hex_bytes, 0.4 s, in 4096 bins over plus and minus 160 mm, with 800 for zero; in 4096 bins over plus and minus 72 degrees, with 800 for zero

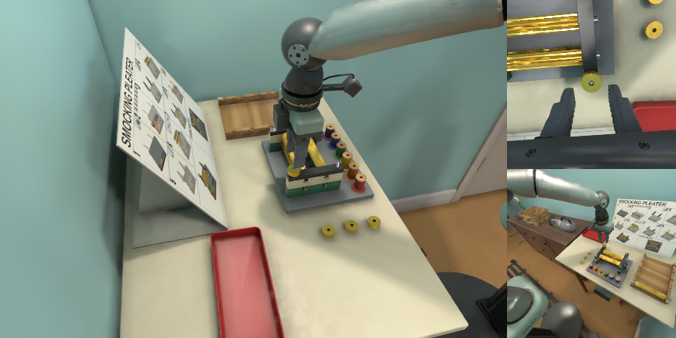R 77 473 513, 0 100 0, 22 0 -97, 35. Camera 612, -1 71 71, 100 1 0

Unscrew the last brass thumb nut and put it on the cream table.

8008018F0800800800AED
